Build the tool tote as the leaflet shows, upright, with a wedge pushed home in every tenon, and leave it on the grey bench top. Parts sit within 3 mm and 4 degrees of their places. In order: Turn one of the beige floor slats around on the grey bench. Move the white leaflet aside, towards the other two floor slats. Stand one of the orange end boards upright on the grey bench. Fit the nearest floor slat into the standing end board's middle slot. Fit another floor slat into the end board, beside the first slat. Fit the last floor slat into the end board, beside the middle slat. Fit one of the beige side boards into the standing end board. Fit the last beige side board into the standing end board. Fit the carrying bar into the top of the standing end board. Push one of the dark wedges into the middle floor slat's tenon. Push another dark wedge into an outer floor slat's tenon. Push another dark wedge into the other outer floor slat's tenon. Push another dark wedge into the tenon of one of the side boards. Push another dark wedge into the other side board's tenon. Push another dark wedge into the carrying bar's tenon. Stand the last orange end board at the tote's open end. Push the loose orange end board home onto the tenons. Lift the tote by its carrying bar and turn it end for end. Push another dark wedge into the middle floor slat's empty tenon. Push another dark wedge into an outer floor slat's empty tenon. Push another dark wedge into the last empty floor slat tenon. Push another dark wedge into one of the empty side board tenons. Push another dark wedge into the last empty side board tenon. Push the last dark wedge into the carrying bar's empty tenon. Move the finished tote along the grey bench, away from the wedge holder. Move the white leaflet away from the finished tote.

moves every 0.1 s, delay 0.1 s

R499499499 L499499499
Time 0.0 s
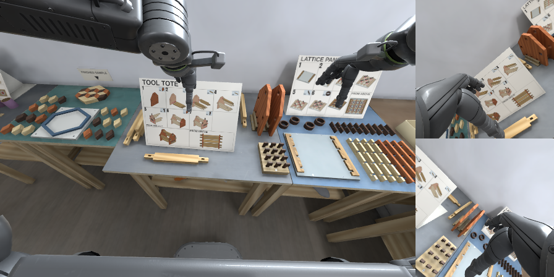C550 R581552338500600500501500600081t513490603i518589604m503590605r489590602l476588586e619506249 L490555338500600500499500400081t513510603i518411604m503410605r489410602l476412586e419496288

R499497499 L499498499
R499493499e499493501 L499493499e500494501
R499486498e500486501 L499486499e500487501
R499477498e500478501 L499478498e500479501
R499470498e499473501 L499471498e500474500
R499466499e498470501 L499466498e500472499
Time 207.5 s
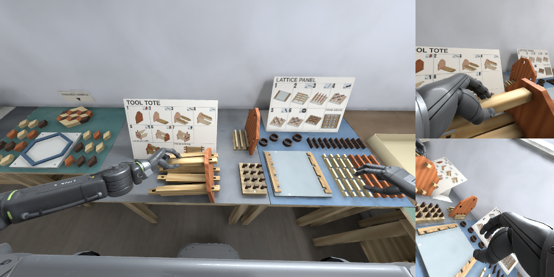C550 R623606301483591538463458583031t513517604i520561606m505561605r492534555l482532550e626523219 L473618324572568513503516401019t513477604i521446606m506444606r492466549l482467547e380572259

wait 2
L500500499500500499500
L500501499500500498500
L500502499500500497500
L500502499
L500502499
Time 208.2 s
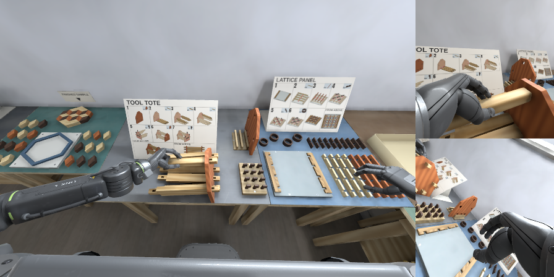C550 R623606301483591538463458583031t513517604i520561606m505561605r492534555l482532550e626523219 L474618324574567513503516401019t513477604i521447606m506444606r492466549l482467547e380573259

L500501499500500499500
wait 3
Lt501486496i499506498m499508497
Lt500499500i500501500m500501500
Lt500501500i500499500m500499500
Lt500501500i500498500m500498500
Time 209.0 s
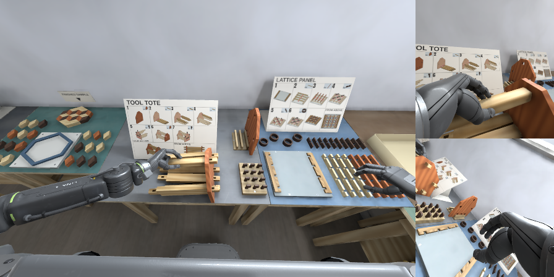C550 R623606301483591538463458583031t513517604i520561606m505561605r492534555l482532550e626523219 L474619324574566513503515401021t512478604i521446606m506444606r492466549l482467547e380573258

Lt500501500i500497500m500498500
Lt500502500i500497500m500497500
Lt501508500i500491500m500493499r500500502l500500501
Li499492500r500501503
Lt500505500m499496499r500501503l500500502
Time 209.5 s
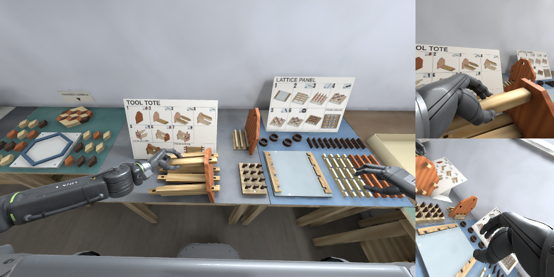C550 R623606301483591538463458583031t513517604i520561606m505561605r492534555l482532550e626523219 L474619324574566513503515401030t512482604i521441606m506439606r492466549l482467547e380573259

Lt500501500r500501503
hold
Lr500500502l500500501
Ll500500501
Lr500500501l500500501
Lr500500501
hold
Lr500499501
hold
L500498499
L500492499
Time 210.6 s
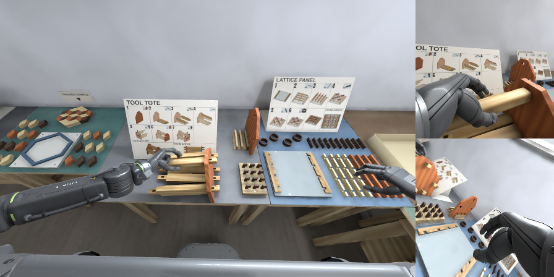C550 R623606301483591538463458583031t513517604i520561606m505561605r492534555l482532550e626523219 L474618324574566513503515401039t513487604i520435606m505435605r492466555l482467550e380573259

L499483499
L495473498
L489466495
L474466491
L459469487
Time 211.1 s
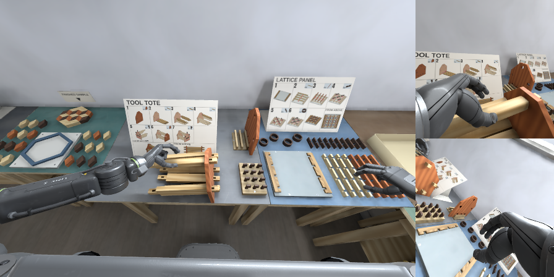C550 R623606301483591538463458583031t513517604i520561606m505561605r492534555l482532550e626523219 L472610324574566513503515401039t513487604i520435606m505435605r492466555l482467550e378568258

L447473483
L442476482
L440481481
L438486480
L437493479e504486435
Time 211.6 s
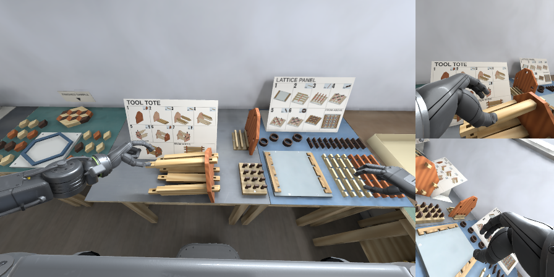C550 R623606301483591538463458583031t513517604i520561606m505561605r492534555l482532550e626523219 L451600318574566513503516401039t513487604i520435606m505435605r492466555l482467550e373546242

L436500479e507502438
L437507479e509511447
L438512480e509512456
L439516481e508513465
L442517482
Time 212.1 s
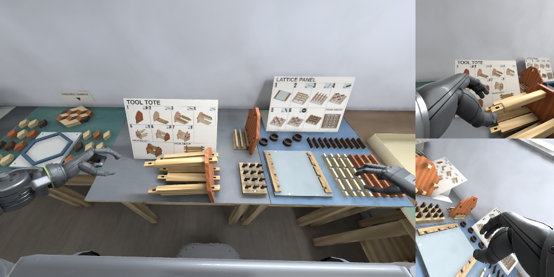C550 R623606301483591539463458583031t513517604i520561606m505561605r492534555l482532550e626522219 L425600310574566513503516401039t513487604i520435606m505435605r492466555l482467550e375544219

L450515485
L461512488
L475508492
hold
hold
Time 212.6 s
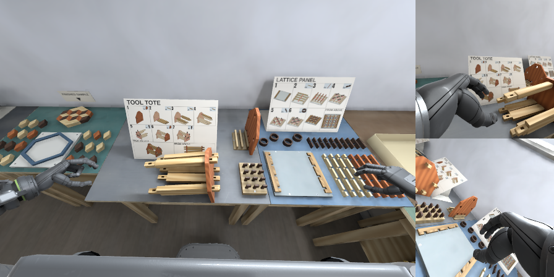C550 R623606301483591538463458583031t513517604i520561606m505561605r492534555l482532550e626522219 L409606305575565513503516401039t513487604i520435606m505435605r492466555l482467550e378547212

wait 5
L500500500
hold
hold
L500500500 B499501496
B498504485
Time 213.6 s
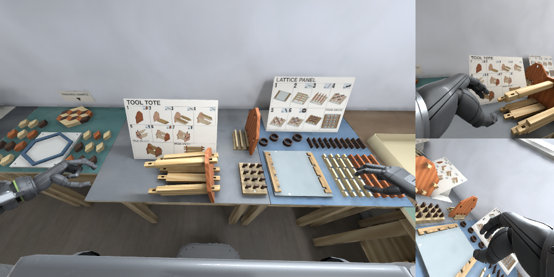C550 R623606301483591538463458583031t513517604i520561606m505561605r492534555l482532550e626522219 L408606304574566513503515401039t513487604i520435606m505435605r492466555l482467550e378547212

B496508470
B495512455
B493515443
B492517435
B492519431
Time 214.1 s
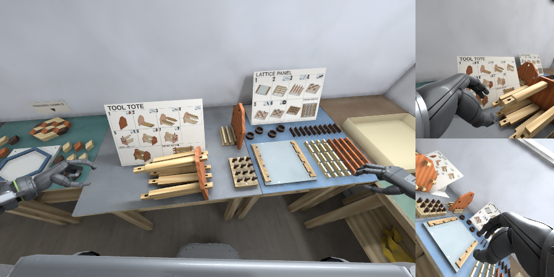C550 R623606301483591538463458583031t513517604i520561606m505561605r492534555l482532550e626522222 L408606304574566513503515401039t513487604i520435606m505435605r492466555l482467550e378547209

B493519430
B493517435
B493515443
B494512455
B496508469
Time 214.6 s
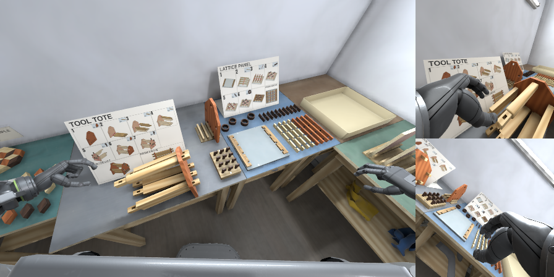C550 R623606301483591539463458583031t513517604i520561606m505561605r492534555l482532550e626522219 L408606305574566513503516401039t513487604i520435606m505435605r492466555l482467550e378547212

B499503486
hold
hold
hold
hold
